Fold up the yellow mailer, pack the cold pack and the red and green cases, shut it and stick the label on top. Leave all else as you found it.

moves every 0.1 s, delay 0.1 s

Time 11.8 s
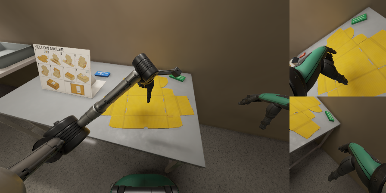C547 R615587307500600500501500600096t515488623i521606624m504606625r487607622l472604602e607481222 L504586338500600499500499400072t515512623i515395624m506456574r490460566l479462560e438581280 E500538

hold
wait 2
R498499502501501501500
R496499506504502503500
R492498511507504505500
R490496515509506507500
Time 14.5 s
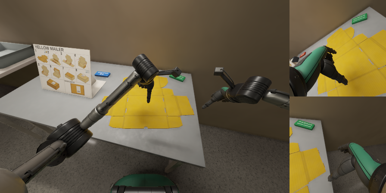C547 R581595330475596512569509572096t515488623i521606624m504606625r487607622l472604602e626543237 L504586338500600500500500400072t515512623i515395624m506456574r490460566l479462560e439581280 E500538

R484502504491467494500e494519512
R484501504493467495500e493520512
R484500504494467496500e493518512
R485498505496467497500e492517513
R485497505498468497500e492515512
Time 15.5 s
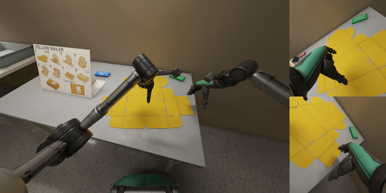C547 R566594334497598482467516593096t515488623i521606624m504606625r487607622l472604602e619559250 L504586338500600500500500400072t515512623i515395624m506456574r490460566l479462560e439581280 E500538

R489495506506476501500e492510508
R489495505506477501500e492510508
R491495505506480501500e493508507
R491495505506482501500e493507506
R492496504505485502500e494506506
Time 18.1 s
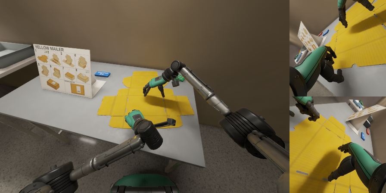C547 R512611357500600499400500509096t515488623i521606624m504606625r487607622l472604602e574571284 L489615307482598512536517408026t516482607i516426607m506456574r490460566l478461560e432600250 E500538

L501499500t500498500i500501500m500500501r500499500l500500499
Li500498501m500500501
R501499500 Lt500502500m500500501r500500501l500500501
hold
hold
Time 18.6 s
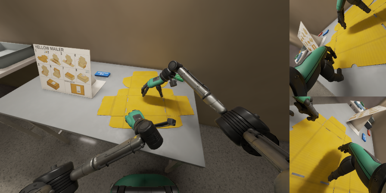C547 R512611357500600500400500509096t515488623i521606624m504606625r487607622l472604602e574571285 L489615308482598511536517408024t516480606i517426608m506456574r490459566l478461560e432600251 E500538

L499500500
hold
L500500500
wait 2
R500510499 L500505499
R501520499 L499512499e500504488
R501527498 L499521499e501507480
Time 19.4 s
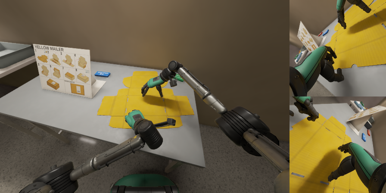C547 R512613357500600499400500509096t515488623i521606624m504606625r487607622l472604602e573572284 L489616308482598511536517408025t516480606i517426608m506456574r490459566l478461560e432601249 E500538

R501524498 L499524500e503507478
R500516498 L500517500e502505485
hold
R501512499499500498500 L499504501
Lt501502501
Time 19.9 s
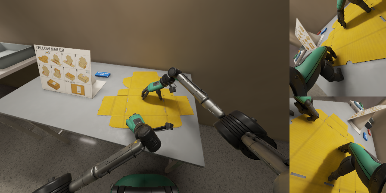C547 R512619358498600501400498509096t514487623i521606624m504606624r487607622l472604602e573574284 L489623308483598512536517408023t516479606i517426608m506456574r490459566l478461560e433603244 E500538

Rm500501502 Lt501502501
L499504502
R501512499t502501500 L499503506t501503502
R501513498 L499502511e505501500
R501514495m501501502 L499502516e506501501
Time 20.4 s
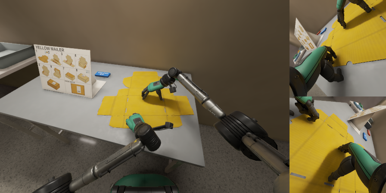C547 R512619358497600502400497509096t514487622i521606624m503606625r487607622l472604602e573574283 L489623310483598511536517408025t516481606i517426608m506456574r490459566l478461560e433603244 E500538

R500515493t502502501 L500503517
R500516494t503502501m502502502 L499503513t502501501
Rt505502501 Lt505499500
Rt507502501m504500501 L498503509t506497500
Rt509502501 L498502508t507496499
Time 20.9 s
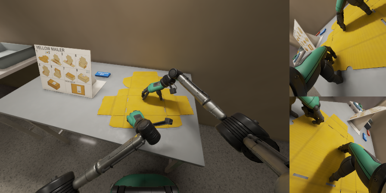C547 R512619357497600503401497509096t510487622i521606624m502608625r487607622l472604602e574575283 L490622313483598511535516408029t513485608i517426608m506456574r490459566l478461560e435603245 E500538

Rt509502501m505499501 L498501508t507494499
Rt510502501 Lt508493498
Rt510503501m505499502 Lt508492498
Rt511503501 L499502508t509491497
Rm505498502 Lt509490496
R500516496t511504501
Rt511504501 Lt509489495
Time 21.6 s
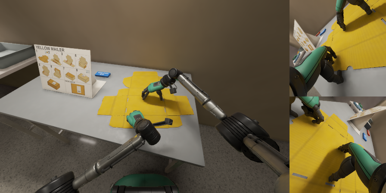C547 R513619357497600503400497509096t513488622i521606624m503608625r487607622l472604602e574575283 L489622313483598511535516408028t514484608i517426608m506456574r490459566l478461560e435603245 E500538

Rt511504501m505496501 L499499509
Rt511503501 L500497509
Rm504494502 L501496509
Rt511503501m504493502 L501494509
L501493509t507493495
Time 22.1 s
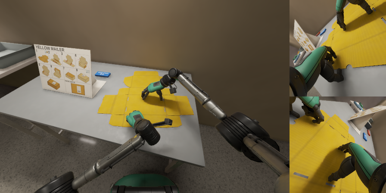C547 R513619357498600503400497509096t514488622i521606624m504609625r487607622l472604602e575575283 L489622312482598511535517408025t515481607i517426608m506456574r490459566l478461560e435603245 E500538

Rt511504501m504493502 L501493509
Rt512504501m504492502 L501492509
L501492510
Rt511504501m504491502 L501492511
Rt510504501 L501492511t507494495
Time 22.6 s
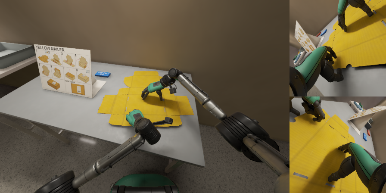C547 R513619357498600503400497509096t515487622i521606624m504609625r487607622l472604602e574575283 L489619313482598511535517408023t515479606i517426608m506456574r490459566l478461560e435603246 E500538

Rm503491503 L501492510t506496495
Rt508504501 L501493505t497504502
Rt507504501m502490503 L500491503t496506504
Rt506504501m501490503 L500491504t496506504
Rt505504501m501489503 L500491505t497503502
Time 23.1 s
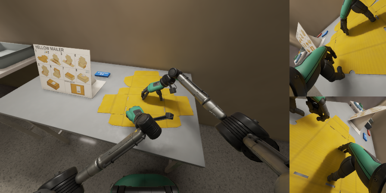C547 R512619357497600503400497509096t517487622i521606624m505608625r487607622l472604602e574575282 L489615315482598512536518408023t519479605i517426608m506456574r490459566l478461560e437602248 E500538

L500490507
Rt504504500 L500489508
Rt503504500m501488502 L500489510
Rt504504500 L500490511
Rt505504501 L500490510t499503501i499497500
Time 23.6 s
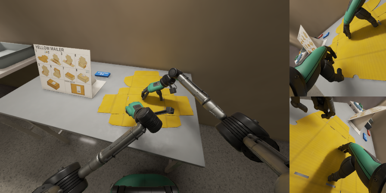C547 R512619356497600502400497509096t515487622i521606624m504608625r487607622l472604602e574575282 L489609319482598512536518408025t516481606i517426608m506456574r490459566l478461560e440601252 E500538

Rt504504501m502487503 L500488501t499509507i499491507
Rt505505502 L500486492501502499500t499511511i499492510e498499503
Rt503505501m502487503 L501489486504506498500e488501495
Rm502486503 L502494484507510496500t499504505i499496505e478503487
L503498483509513495500t499501502i500497502
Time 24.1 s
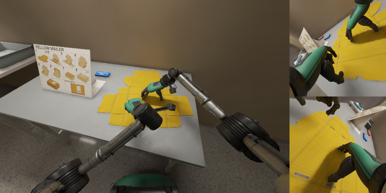C547 R512618356497600502400497509096t515487622i521606624m504608625r487607622l472604602e574575282 L490603316485597516531520407040t515492617i515417618m506456574r490459566l478461560e436601251 E500538

L503502483509514495500t500501501
Rt504506502 L502516489507509497500
Rm502485503 L501528494505504499500
L500523499
Rt504506501m502485502 L500510500501500500500
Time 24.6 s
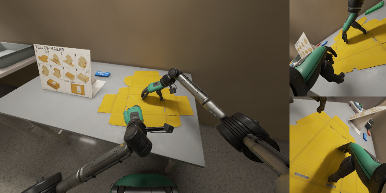C547 R512618356497600502400497509096t515486622i521606624m504607625r487607622l472604602e575575282 L491610310494595530518531407043t515493618i515414619m506456574r490459566l478461560e424602242 E500538

Rt504505501
hold
Rm502484503
hold
L501500503
Rt503505501
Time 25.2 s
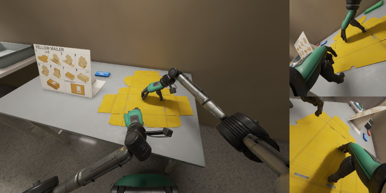C547 R512618356497600502400497509096t515486622i521606624m504608625r487607622l472604602e574575282 L491611310494595530518531407043t515493618i515414619m506456574r490459566l478461560e424602242 E500538

hold
Rm502483503
hold
hold
hold
Rm502482502
hold
hold
hold
Rm502482503
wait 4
Rm502481502 L497504502496496502500t500499498i500502497
L495506502492492503500t500493490i500507489
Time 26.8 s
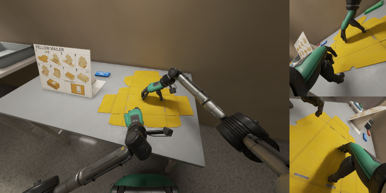C547 R512618356497600502400497509096t515487622i521606624m504607625r487607622l472604602e574575282 L491611310493595530519531407043t515493618i515414619m506456574r490459566l478461560e425602242 E500538

L494507502490491504500t501488488i501511489
L494508501490491504500t500491499i500507500m500500499r500500499l500500499e519503502
L495510501492493504500t500500498i500500498m501500500r500501500l501500500e518504497
L497512502494494503500t500499498i500501498m500500501e514504493
L498515502t500500495i500500495m500500501e507503493
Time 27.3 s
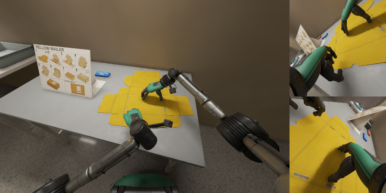C547 R512618356497600502400497509096t515486622i521606624m504607625r487607622l472604602e574575282 L488615310484598514530519407029t516483611i516423611m507456574r490460566l479461559e434604242 E500538

L499517502i501502498
Rm502481503 L499518501t501497499i501506498m500500499r500500499
L500516502t501488497i502514495m500500497r500500497l500500498
L500511502t501498500i500502500m500500499r500499500l499500500
Lt500502500i499496502m500500501r500500501l500500501
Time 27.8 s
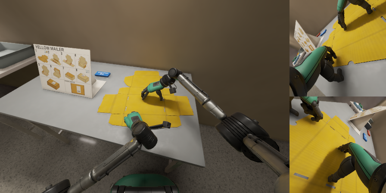C547 R512618356497600502400497509096t515487622i521606624m504607625r487607622l472604602e574575282 L487623310483598512532518407017t516476606i518433605m506456573r490460565l479461559e433604239 E500538

L500502501l500500501
Rm502480502 Lt501505501m500500501
Lt501505501
Lt501506501i500499500
L500503502t500506501
L501503506t501506501
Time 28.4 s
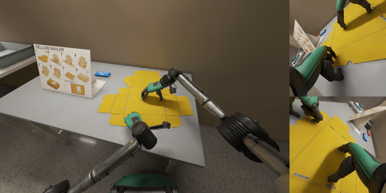C547 R512618356497600502400497509096t515486622i521606624m504607625r487607622l472604602e575575282 L487623311483598512532517407024t516479606i516426608m506456574r490460566l479461560e434604239 E500538

R503517496 L501503511t501506501
R503517495 L501504515
R503518495 L501504516
L500505512t504500500
L499505509t505498499
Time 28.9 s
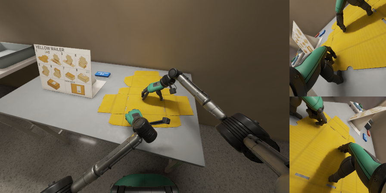C547 R512618356497600503400497509096t513487622i521606624m503604625r487607622l472604602e575575283 L488622315483598512532516407031t513487608i516425608m506456574r490460566l479461560e435604242 E500538

Rm503484502 L499504507t506496499
Rm504484503 L499503507t507495498
Rm504485503 Lt508494498
Lt508493497
Lt507492496
Rt506504501m504486502 Lt507492496
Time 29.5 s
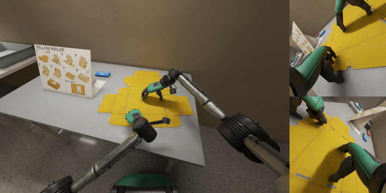C547 R512618357497600503401496509096t513487622i521606624m503604626r487607622l472604602e575575283 L488622315483598511531516406029t514485607i516425608m506456574r490460566l479461560e435604242 E500538

hold
Rm505489502 L500501509
Rm505490502 L500500509
Rm505491502 L500498509
Rm505492502 L500497509t506495497
Rm505493502 L501496509
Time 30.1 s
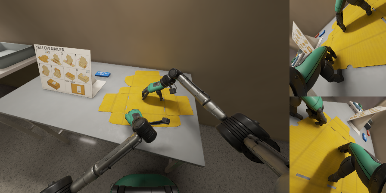C547 R512618356497600503401497510096t514488622i521606624m504602626r487607622l472604602e575575282 L488622315483598512531517406026t515482607i516425608m506456574r490460566l479461560e435604242 E500538

L501495508
Rm505494502 L501494508t506495496
Rm505495502 L501494509
Rm505496502 L501493509
L501493509t506495495
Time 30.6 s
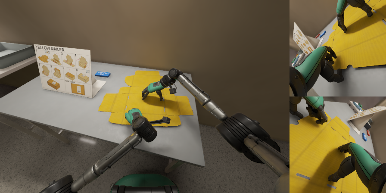C547 R512618357497600503401497510096t514489622i521606624m504603626r487607622l472604602e575575282 L488620315482598512531517406026t515482607i516425608m506456574r490460566l479461560e435604243 E500538

Rm505497502 L501492509
L501492510t506495495
Rm505498502 L501491511t506495495
L501491512
Rm505499501 L501491512e504497511
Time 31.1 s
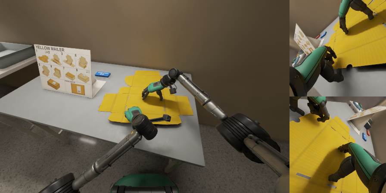C547 R513618357497600503401497510096t514489622i521606624m504604626r487607622l472604602e575575283 L488616316482598512531517406025t515480606i516425608m506456574r490460566l479461560e436604245 E500538

Rm505499501 L501491513
Rm504499501 L501491514
Rm503499501 L501490516
Rm502500501 L501491517t506499498
L501492517
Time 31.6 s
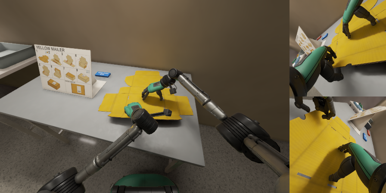C547 R513618357498600503400497510096t513490622i521606624m506605625r487607622l472604602e575575283 L488610319483598513531518407021t516477604i516425608m506456574r490460566l479461560e438603249 E500538

Rm501500501 L501493518t505501500
L501492513t503507502i499496500
R501518497m501501502 L500490503t502514512i499490509
Rm500501502 L500489492501502499500t497515514i499492510
L501491485505507497500t496510511
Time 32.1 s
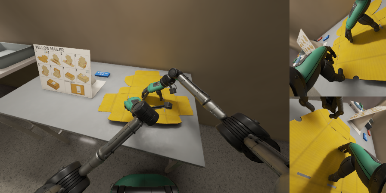C547 R512618356498600502400497509096t515490622i521606624m507605625r487607622l472604602e575575282 L488605320483598513531518407037t519488614i515417615m506456574r490460566l479461560e440602251 E500538

Rm499502501 L501495483508512495500t496504504i500497504
Rm499502501 L501498483509514494500t498501501
Rm499502501 L502507486508512495500
Rm499502501 L501523491507506498500e472498479
Rm498502501 L500527497
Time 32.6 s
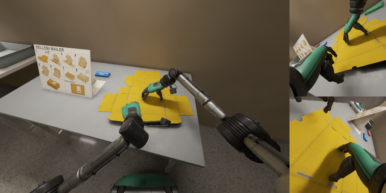C547 R512618356498600502400497509096t514490622i521606624m505605625r487607622l472604602e575575282 L489607313495596529515529406042t515492618i515414619m506456574r490460566l479461560e426603240 E500538

Rm498503501 L500518500502500500500
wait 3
Rm498504501
hold
L499501503
Rm498505500
L499501503
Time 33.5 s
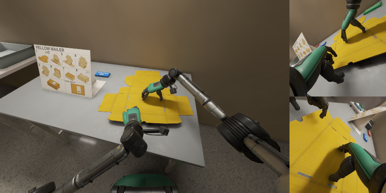C547 R512618356497600502400497508096t513490622i521606624m504605626r487607622l472604602e575575282 L489611312495595531515531406042t515492618i515414619m506456574r490460566l479461560e424602238 E500538

hold
hold
hold
Rm497506500
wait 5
Rm498507501
hold
hold
hold
R500518498m497507500 L499510508500501500500
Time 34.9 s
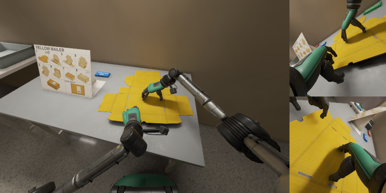C547 R512618356497600502400497508096t513491622i521606624m504606626r487607622l472604602e575575282 L489611313495595531515531406042t515492618i515414619m506456574r490460566l479461560e423602238 E500538

R500517498m497507499 L498518515500502500500
L498516521
Rm498507499 L500505523501501500500
L502494521503500500500
Rm499502501 L502488517504500500500
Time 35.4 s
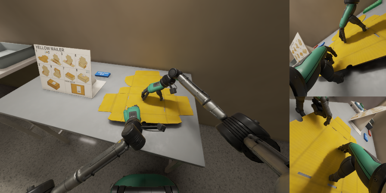C547 R513619356499600502400498508096t513490622i521606624m503611624r487607622l472604602e575575282 L489615320495595532513532406043t515492618i515414619m506456574r490460566l479461560e424602241 E500538

Rm500500501 L501483515
Rm500498501 L500480515e504497516
Rm501496502 L499480519499500500500
Rm501495502 L498481524t501497500
Rm501494502 L497485527501500500500t501495500
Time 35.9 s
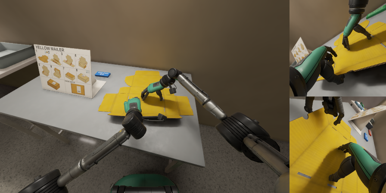C547 R512619356499600502400499509096t514490622i521606624m503613624r487607622l472604602e575575282 L489607328495594534513535407046t515496618i515414619m506456574r490460566l479461560e427600248 E500538

Rm501492502 L496488529503500500500
Rm501491502 L496495531505500501500t499494500
Rm502490502 L496501532507500501500t498494499
Rm503489503 L496508531507500501500t497494499
Rm503488503 L496514529506500501500t496494499
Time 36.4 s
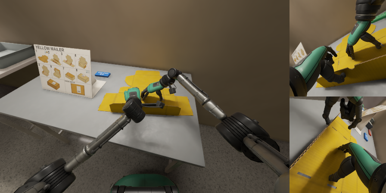C547 R512619356499600502400499509096t514489622i521606624m502612624r487607622l472604602e574575282 L488603342494591541512542410044t518494619i515414619m506456574r490460566l479461560e428599254 E500538

Rm503487503 L495518525505499501500t495494499
Rm504485503 L497519519t496496499
Rm504484503 L497516513e497499502
Rm504484503 L496515511
Rm504484503 L495511507500500501500
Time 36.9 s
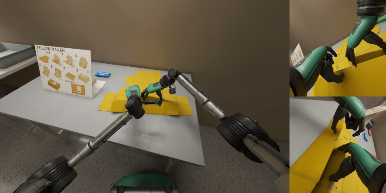C546 R512619356498600503400498509096t512490622i521606624m503610624r487607622l472604602e574575284 L488607350494589545513546412042t514492618i515414619m506456574r490460566l479461560e428598257 E500538

L493503503499500501500
R502516499m503486502 L490489493496499501500
L488475483493500500500
L489469475491502499500t499499500
Rm500488503 L489473474491504499500t500501500e490496501
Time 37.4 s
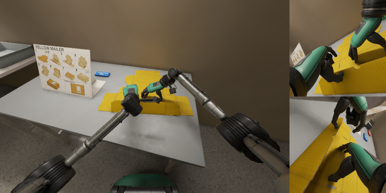C547 R512618356498600502400498509096t515488622i521606624m506605625r487607622l472604602e575575282 L485600343495593537513538408039t513489618i515414619m506456574r490460566l479461560e427597255 E500538

Rm499489503 L490482481493510500500
L491489490496516501500t502503500
Rm499489503 L493494497498519501500
L494496499499520500500
L494496500499520500500
